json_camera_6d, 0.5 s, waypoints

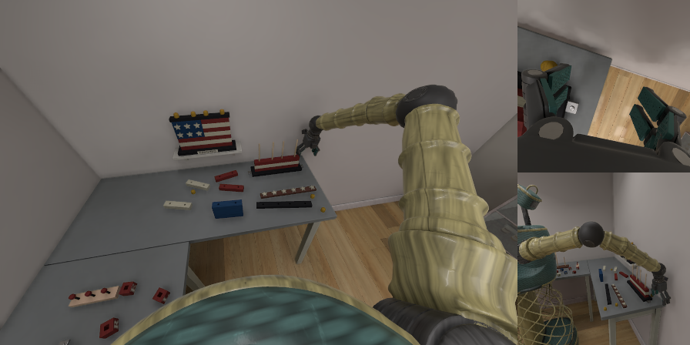R 300 -120 1096, -4 59 81, 98 -14 15, 98. Base. Head -12 44. Camera 726, 0 -72 -69
{"arm": {"position": [0.300, -0.120, 1.096], "rotation": [-0.197, -0.799, 0.568, 0.980, -0.135, 0.149], "gripper": 0.098}, "base": [0.000, 0.000, 0.000], "head": [-0.203, 0.764]}

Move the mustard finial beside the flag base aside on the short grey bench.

{"arm": {"position": [0.241, -0.112, 1.109], "rotation": [-0.169, -0.802, 0.573, 0.985, -0.118, 0.125], "gripper": 0.098}, "base": [0.000, 0.000, 0.000], "head": [-0.203, 0.764]}
